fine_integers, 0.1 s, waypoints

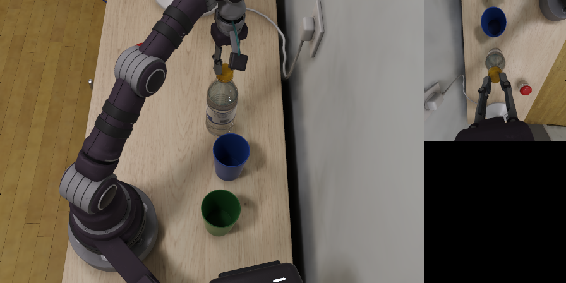R 321 27 234, 0 0 -100, -93 38 0, 18. Camera -42 -278 879, 33 29 -90, 72 -70 4
32050,2737,23419,-17542,26043,-55,1779

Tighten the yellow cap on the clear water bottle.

32115,2748,22594,-15062,27557,-11,1778
